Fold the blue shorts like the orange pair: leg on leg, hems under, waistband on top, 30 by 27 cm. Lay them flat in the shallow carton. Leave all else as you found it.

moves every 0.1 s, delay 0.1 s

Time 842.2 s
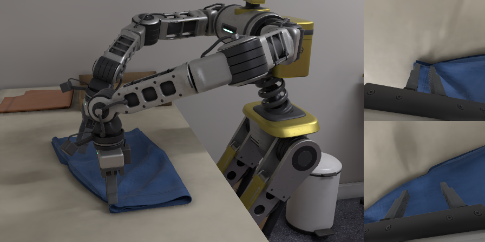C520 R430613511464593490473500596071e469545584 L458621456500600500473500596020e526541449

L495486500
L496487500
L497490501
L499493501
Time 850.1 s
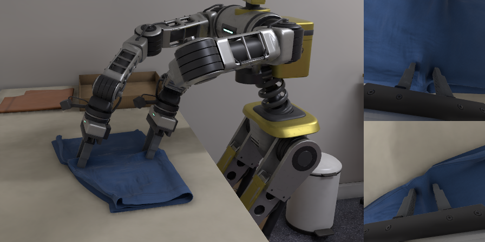C520 R428625510464593489471500596038e471553581 L473625524464593489472500596039e506545465

L500501500500500500497
R500502500500500500497
L500501500500500499497
R500502501500500500497
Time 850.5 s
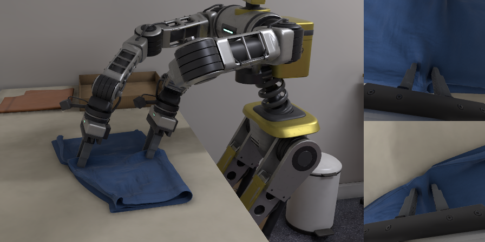C520 R428625510464593489471500596033e471553581 L473625524463592489472500596034e506545465

L499501500500500500497
R500502500500500499497
L500501500500500500497
R500502500500500500497
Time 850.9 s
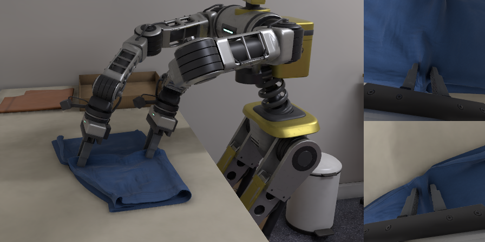C520 R428625510464593489471500596027e471553582 L473625524464593489472500596028e506545465

L500501500500500500497
R500502500500500500497
L500501500500500500497
R500502500500500500497
